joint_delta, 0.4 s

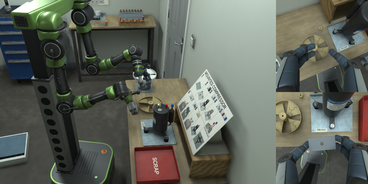R joints -5 -7 122 44 -99 86, 458 -105 984, 36 10 -93, 26 -96 0, 62, tips 0 -39 145, 12 39 147, -12 39 147. L joints -5 1 123 44 -98 86, 517 91 1044, 49 -12 -86, -25 -97 -1, 36, tips 0 27 145, 12 -26 146, -12 -26 147. Torso joints 711. Base. Camera 639 -1339 2017, -10 80 -59, 99 13 1

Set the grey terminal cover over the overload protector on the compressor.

R498505494498501501485t500509499i500493500m500493500 L504504494502499498501t500500500i500500501m500500500 B481489470
